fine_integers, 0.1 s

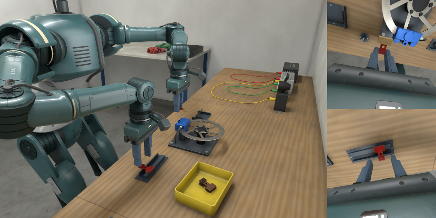R 401 -204 54, 0 -1 -100, -14 -99 0, 47. L 430 81 104, -1 0 -100, -15 -99 0, 17. Base. Camera 658 -777 476, -29 87 -39, 95 32 0
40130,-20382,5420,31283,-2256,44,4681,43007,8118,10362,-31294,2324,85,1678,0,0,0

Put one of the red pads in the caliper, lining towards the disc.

39883,-20330,4970,31289,-2264,29,3081,42550,7577,10011,-31301,2326,83,26,-9,-3,0
